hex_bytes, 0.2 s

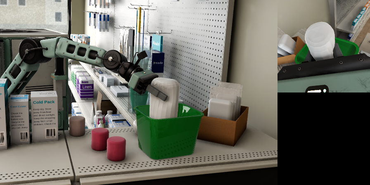R 103 278 1150, 80 41 -44, -49 0 -87, 39. Camera 477, 1 23 97, 100 -4 0

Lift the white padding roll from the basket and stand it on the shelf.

8D17FB7AD800800800A85
